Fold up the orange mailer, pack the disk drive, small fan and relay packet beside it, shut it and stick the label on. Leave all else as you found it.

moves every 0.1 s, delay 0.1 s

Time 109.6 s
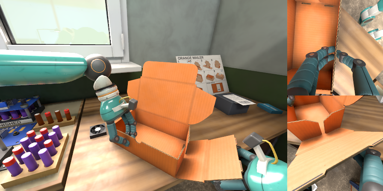C523 R547571307462561569584492553059t500461645i512538646m488537647e608533201 L488566321532593483451501413000t500507645i512494646m488493646e406503294 E509524

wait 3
R500499502
R501499502
R501499502
hold
hold
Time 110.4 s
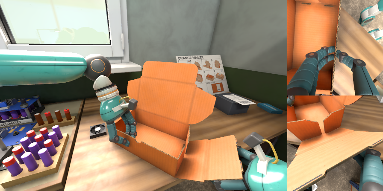C523 R547571307462562569584492553059t500461645i512538646m488537647e608532201 L488566321532593483451501413000t500507645i512494646m488493645e405503294 E509524

R497493502497508501500t500501500e489509500
R494485504494515501500
R489480507493518501500
R484477511493518501500
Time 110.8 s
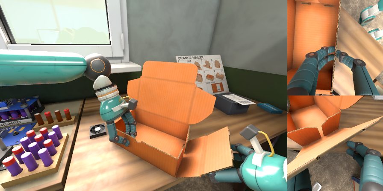C523 R546566307471565570591496541059t500462645i512538646m488537647e603536202 L488566321532593483451501413000t500507645i512494646m488493645e405503294 E509524

R484474510494517501500
R486471509495515501500
R487471508497514500500t500499500
R487474509498513500500t500498500e471507531
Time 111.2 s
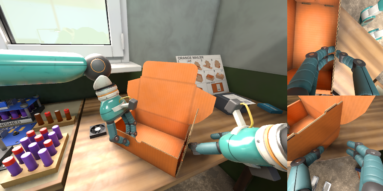C523 R540555311486570570598500519057t500463645i512538646m488537647e588545211 L488566321532593483451501413000t500507645i512494646m488493645e405503294 E509524

R482484513499514500500t500498501e467505530 Le501501500
R477495517500516500500i500499500e460505527
R477506517500518499500t500496501e459504520
R480516516500518499500t500497501i500496500m500497500
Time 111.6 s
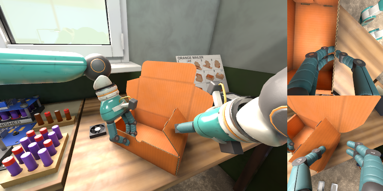C523 R533549316502571571600500497054t500467645i512538646m488537647e574547223 L488565322532593483451501413000t500507645i512493646m488493645e405502294 E509524

R487521515500518500500t500501500i500498500m500498500
R494523512500516500500t500506499i500496500m500495500
R498515507500510499500t500499500i500498500m500498500
Ri500499500
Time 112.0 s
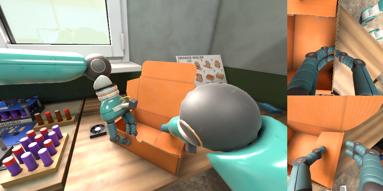C523 R528557321519571568596500473049t500468645i512535646m488534647e560548227 L489566322532593483451501413000t500507645i512493646m488493645e405502294 E509524

hold
Rt500497500
R501502501t500499500
R502506505499504500500t500504500i500497500m500497500
R503511509500508500500t500510499i500494499m500493499
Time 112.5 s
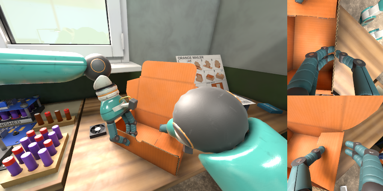C523 R529558321520570568596500472052t500465645i512534646m488534647e558548227 L489565322532593483451501413000t500507645i512493646m488493645e405502294 E509524

R503512511500510500500t500517497i500488498m500488498
R503512510500510500500t500518495i500487497m500486497
R504512508500509499500t500518495i500486497m500486497e493497508
R503512507500508499500t500509498i500490499m500492499
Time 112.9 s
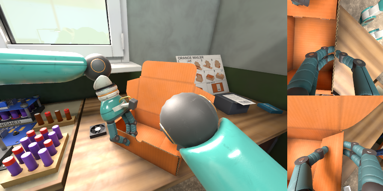C523 R530562325528571565591500460032t500477643i512526645m488524645e553547229 L489565322532593483451501413000t500507645i512493646m488493645e405502294 E509524

R503512507500507500500t500505500i500490499m500492499
R502512507499506501500t500503501i500490499m500491499
R504511506496504500500t500501500i500492498m500492498
R505509505493502500500t500505499i500490498m500490498
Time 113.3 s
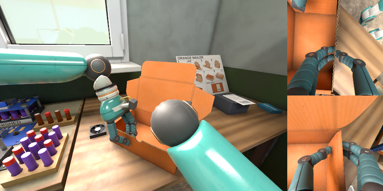C523 R532566327536571561586500449020t500484642i512521645m488520645e551547231 L489566322532593483451502413000t500507645i512493646m488493645e405503294 E509524

R507507504490501501500i500492498
R509507503489501502500t500507499
R509508503492500501500t500513496i500488497m500488497
Rt500517494i500487496m500487496
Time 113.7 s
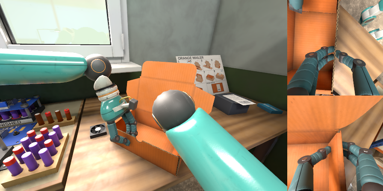C523 R533568328536578551585495448018t500482643i512518645m488517645e549545236 L489566322532593484451502413000t500507644i512493646m488493645e406503294 E509524

R508508502498501499500t500518493
hold
hold
hold
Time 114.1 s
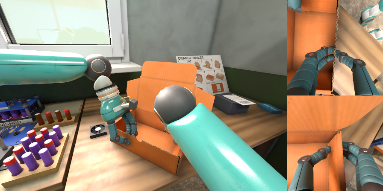C523 R533568328535579549585494448017t500483643i512517644m488516645e549544237 L489566322532593484451502413000t500507644i512493646m488493645e406503294 E509524

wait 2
R508508502500500501500
R508507502503501506500
R509507501505501510500
R508507501506500511500e512507484
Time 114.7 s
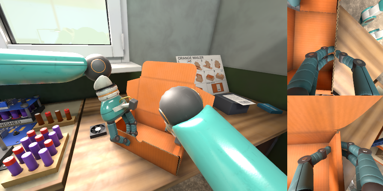C523 R534568328530580552585502448017t500482643i512516644m488516645e549545235 L489566322532593484451502413000t500507644i512493646m488493645e406503294 E509524

R507507502506500504500
R506507502505501493500
R505507502505501485500t500519492i500492498
R505508502505501482500
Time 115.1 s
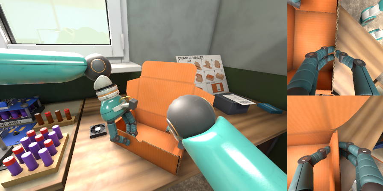C523 R534568328530575560586507449017t500482643i512515644m488516644e552547230 L489566322532593484451502413000t500507644i512493646m488493645e405503294 E509524

R506507502504501485500i500490496
hold
R507507503500501497500i500487495
hold
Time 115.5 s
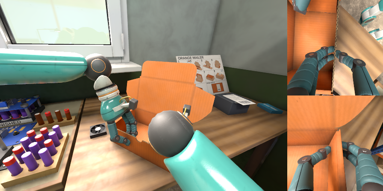C523 R533568328541566563586497449017t500483643i512517645m488516645e551547230 L489566322532593484451502413000t500507644i512493646m488493645e406503294 E509524

R507506502499501498500
hold
hold
R508506503494501501500t500513496i500491497m500492498
R509506504488501504500t500509498i500493498m500495499e500496513
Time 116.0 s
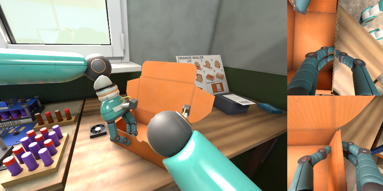C523 R533568328541566563586496448017t500483643i512517645m488516645e551547230 L489566322532593484451502413000t500507644i512493646m488493645e406503294 E509524

R509506504486501505500t500507498i500495498m500497499e500494516
R509507504487501504500t500508498m500495498
R508507503491501502500t500516494i500489496m500489496
Rt500518493i500488496m500488496
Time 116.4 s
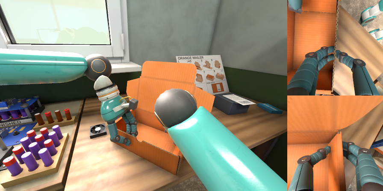C523 R534568328535579551586494449018t500482643i512518645m488517645e549545236 L489566322533593484451502413000t500507644i512493646m488493645e406503294 E509524

hold
Ri500488496
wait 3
R507507501499500500500
R508506501502500504500
R508506501504501508500
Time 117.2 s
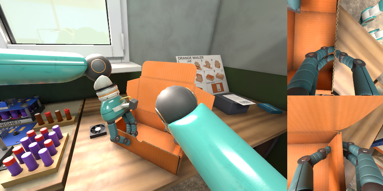C523 R534568328534580550586495449017t500482643i512517645m488516645e549545236 L489566322533593484451502413000t500507644i512493646m488493645e406503294 E509524

R508506501506501510500
R507505501506500509500
R506506501506500499500
R505506501505501488500t500520492i500492498
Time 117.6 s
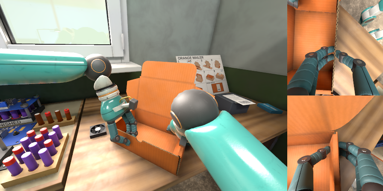C523 R534568328523579557586511450017t500481643i512515644m488515645e551547230 L489566322533593484451502413000t500507644i512493646m488493645e406503294 E509524

R504506501505501483500e503500500
R504507502505501483500e504500502
R505506502503501488500i500490496
hold
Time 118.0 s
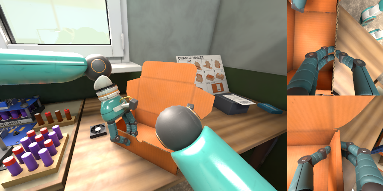C523 R534568328538568563586498450017t500482643i512517646m488515644e551547230 L489566322533593484451502413000t500507644i512493646m488493645e406503294 E509524

hold
R507506502494501501500t500516494i500490496m500491497
R507505502489502504500t500511496i500493497m500495498
R507506503486502505500t500507498i500496498m500498499
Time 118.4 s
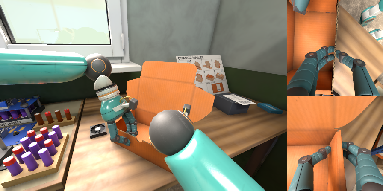C523 R534568328540568562586495450017t500482643i512517646m488516645e550547231 L489566322533593484451502413000t500507644i512493646m488493645e406503294 E509524

R507506503487502504500t500509497i500495498m500496499
R507506502491501502500t500515494i500489496m500490496
Rt500518493i500487495m500488495
hold
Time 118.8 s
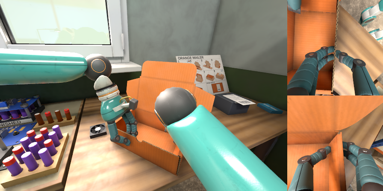C523 R534568329535579550586494449017t500483643i512518645m488517645e547545236 L489566322533593484451502413000t500507644i512493646m488493645e406503294 E509524

Rm500488496
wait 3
R506506500499501500500
R507506500502501504500
R507506500504501509500
R507505500505500511500
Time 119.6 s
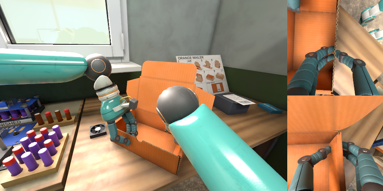C523 R534568329533579551586498449017t500483643i512517645m488516645e548545235 L489566322533593483451502413000t500507644i512493646m488493645e406503294 E509524

R506505500506500509500e510506485
R505506501506501499500i500491497e508504490
R503506501505501488500e504501496
R502506501505501483500
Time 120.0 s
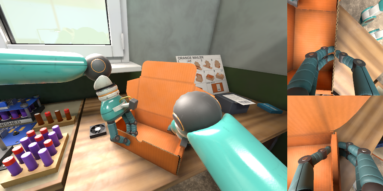C523 R534568328525577558586510449014t500483643i512514644m488515644e550547229 L489565322532593484451502413000t500507644i512493646m488493645e405503294 E509524

R503506501505501483500
R504506501503500488500
hold
Ri500488495
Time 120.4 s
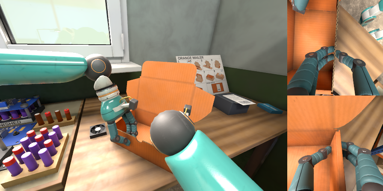C523 R534568328541566563586496449014t500484642i512516645m488515644e550547229 L489566322533593484451502413000t500507644i512493646m488493645e406503294 E509524

R505505501
Rt500512496i500491497m500492498
R504502503497500499500t500504499i500497499m500497499
R503500504495500500500t500499500i500501500m500501500
Rt500498500i500502500m500502500
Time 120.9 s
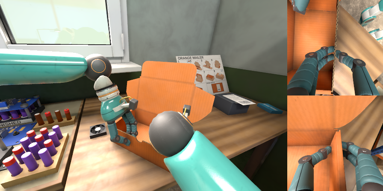C523 R534568328541566563586495449015t500484643i512517645m488515645e549547230 L489566322533593484451502413000t500507644i512493646m488493645e406503294 E509524

R502501503498500499500t500497500i500503500m500503500
R501502503493501498500t500497500i500504500m500504500
R501504503487502499500t500497500
R500504502483502499500
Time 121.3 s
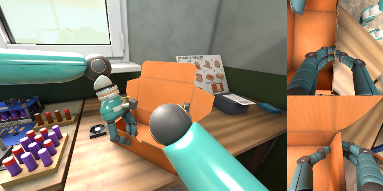C523 R535569329542570558586490449022t500480643i512520645m488518645e548546233 L489566322532593483451502413000t500507644i512493646m488493645e405503294 E509524

R500504501484502499500t500495502i500498501m500500502
R500503500490501500500t500495502m500499502
R501503500t500496502
Ri500496500m500496500
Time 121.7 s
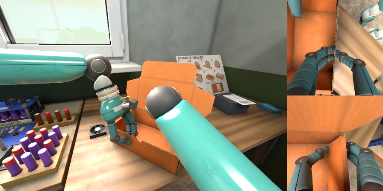C524 R535570329544580541584479450028t500475644i512520646m488520646e544542240 L489566321532593483451502413000t500507644i512493646m488493645e405503294 E509524

Ri500496500m500495500
Ri500496500m500495500
Ri500496500m500496500
Ri500499500m500495500
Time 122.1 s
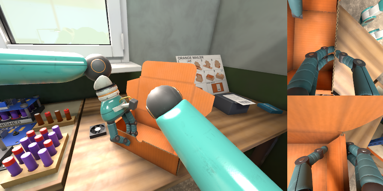C524 R535570329544580541584479450027t500472645i512517646m488516646e544542240 L489566322532593483451502413000t500507644i512493646m488493645e405503294 E509524

Ri500501500m500495500
R501500500502500503500m500495500
R501500500504500507500t500504499i500496499m500497499e507505492
R501500500505500509500t500514496i500489497m500491496
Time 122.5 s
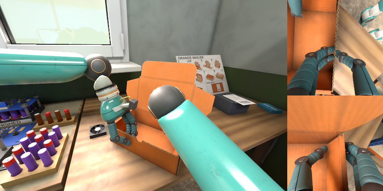C524 R535570329541581543585483450025t500472646i512517647m488512647e544542240 L489566322532593483451502413000t500507644i512493646m488493645e405503294 E509524

R501500500505500510500t500523492i500483494m500485493
R501500500505500510500t500523491i500484493m500483491
R500500500506500509500i500484493m500481491
R499500500506500509500t500519493i500485494m500481492
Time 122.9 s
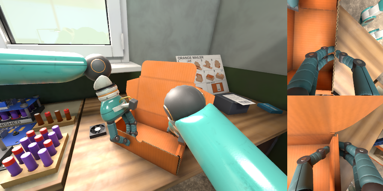C524 R536570329529582549586499449012t500481643i512510645m488509645e546545235 L489566321532593483451502413000t500507644i512493646m488493645e405503294 E509524

R498499500506500510500i500486495m500482492
R497499501506500510500i500487495m500481492
R497499501505499510500m500481491
R497499501505499510500e506504489
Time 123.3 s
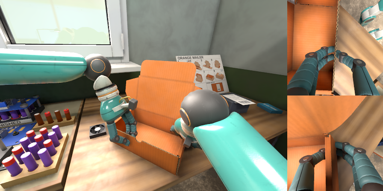C523 R536570329519581556585515449004t500485643i512506644m488508645e548547229 L489566322532593483451502413000t500507644i512493646m488493645e405503294 E509524

R497499501506500509500i500489495
R496500501504500506500
hold
hold
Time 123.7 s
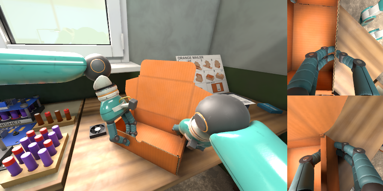C523 R537570328511579560583526451005t500484643i512505644m488508645e550548225 L488566322532593483451502413000t500507644i512493646m488493645e405503294 E509524

Ri500491496m500480490
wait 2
R495500501501500494500
R494500501502500486500
R494501501502501483500
R494501502502501483500
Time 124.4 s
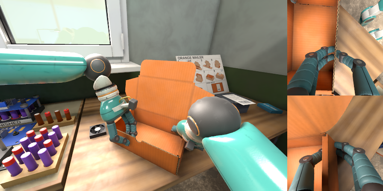C523 R537570328519577561585518451004t500484643i512505644m488507645e549548225 L489566321532593483451502413000t500507644i512493646m488493645e405502294 E509524

R494501502502500482500e497498506
R494500501503500483500e499498506
R495500501502500490500i500488494m500483492
R496500502501500496500
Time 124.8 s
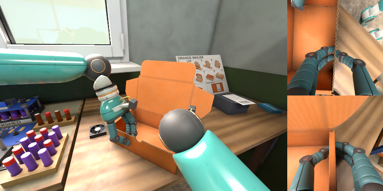C523 R536570328539567563586497449004t500485643i512507645m488505645e548548227 L489566322532593483451502413000t500507644i512493646m488493645e405503294 E509524

hold
hold
hold
L498505498
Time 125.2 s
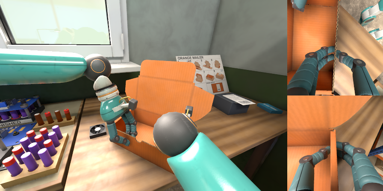C523 R536570329541566563586495449004t500485643i512507645m488505645e548548227 L489566322532593483451502413000t500507644i512493646m488493645e405503294 E509524

R497501502501499500500 L498500497499499501500
R498501506501492499500 L502500490499492501500
R501501509501485499500 L508501482499485500500
R503501510501482500500 L513501478499482499500
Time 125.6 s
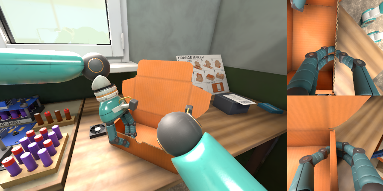C524 R536569330536566566590495457004t500484643i512506645m488505644e549548227 L489565319532594486458500409000t500507645i512493646m488493646e404502293 E509524

R504501510500482500500 L515501478499481499500
R503502511500482499500e530499502 L517502480499481500500
R503501511501481500500e532497504 L519502481500481500500
R504502511501481500500t500516493i500485492m500483492e532495504 L521502483500481500500
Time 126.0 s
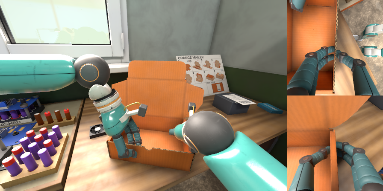C524 R537570335516566573598494483004t500484643i512506645m488505645e561548227 L495565310535593495485500401000t500507645i512493646m488493646e403506290 E509524

R504501510501483500500e529494505 L522502485499483500500
R502501506501490500500 L514502491499489500500
R500502502 L505502497
L501502499
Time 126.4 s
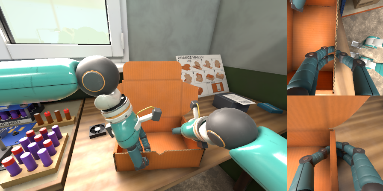C524 R538569338501566575600494504004t500484643i512506645m488504645e572545229 L501565305536593502505500400000t500507645i512493646m488493646e407511289 E509524

hold
R500501500502500500500 Lt500483491i500514494m500513494
R500502500507498498500 L501503502t500494497i500505498m500504498
R499502500511497496500t500512495i500489494m500487494 L501504504t500501500i500499500m500499500
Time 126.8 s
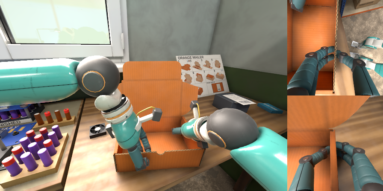C524 R538569339501565576600494505004t500484643i512506645m488504645e573545229 L502565305536593502505500400000t500507645i512493646m488493646e407511289 E509524

R499503500509498497500t500504498i500496498m500496498 L500504505500499500500t500502500i500498500m500498500
Rt500499500i500501500m500501500 Lt500502499i500496500m500496500
R500507501t500498500i500501500m500502500 Lt500502499i500495500m500495500
Rt500497500i500502500m500503500 Lt500512500i500487501m500487501
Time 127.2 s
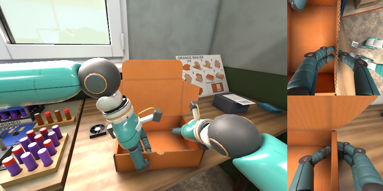C524 R537568339500561580599490507007t500483643i512508646m488506645e574546227 L502566306536593502506500400004t500512645i512491646m488491645e407512289 E509524

Rt500496500i500503499m500503499 Lt500521500i500481501m500481501
Rt500488501i500516500m500516500 L500500500t500520500m500484501
Rt500490501i500517500m500516501 Lt500510500
Rt500495502i500513501 Lt500501500
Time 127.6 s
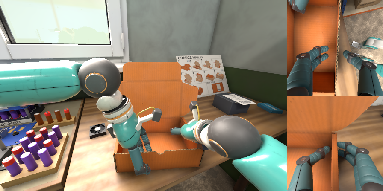C524 R537568339500560580599490507023t500476644i512516646m488515645e574546227 L502566306536593502506500400041t500531645i512474647m488473647e407512289 E509524

R502506498503501499500t500501501i500505501m500507501
Rt500502501
hold
L500501501
L502506505
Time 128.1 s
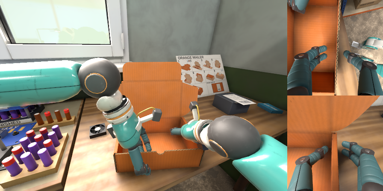C524 R537568339500560580599490507034t500474645i512525647m488524646e574546227 L502566306536593502506500400042t500530645i512471647m488471647e407512289 E509524

L503511508
L502513507
L501514503
L500514501
